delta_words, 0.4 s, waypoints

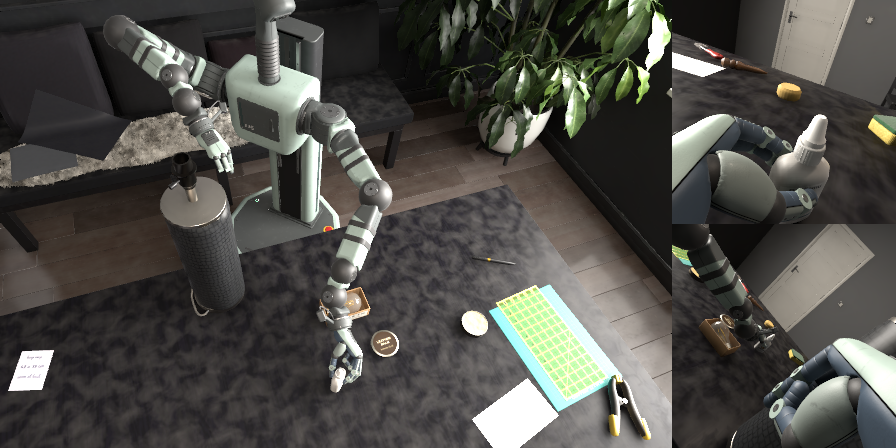R -222 925 837, 26 94 -21, 53 -32 -78, 0, tips 18 37 67, 14 41 105, 5 37 63, -8 34 56. L 85 1156 369, -38 45 -81, -91 0 42, 22, tips 14 -21 105, 20 -56 105, 6 -56 104, -8 -37 47. Camera 1200, 5 81 59, 100 -7 0

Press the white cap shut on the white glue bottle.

R near 1 tipaway 0t500500500i500500500m500499501r500500500 L left 1 tipaway 0 close 2t499500500i500500500m499500501r500500500
